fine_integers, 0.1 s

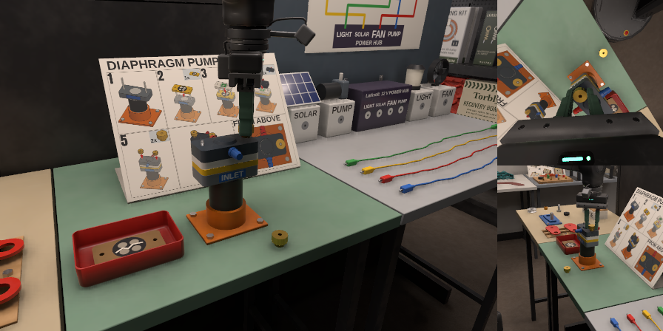R 311 503 178, 0 1 -100, -97 -25 0, 25. Camera -204 330 340, 87 29 -40, 32 -95 1
31078,50254,17845,-24825,19191,58,2545

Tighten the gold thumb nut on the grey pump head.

31128,50231,17900,-21046,23327,39,3646
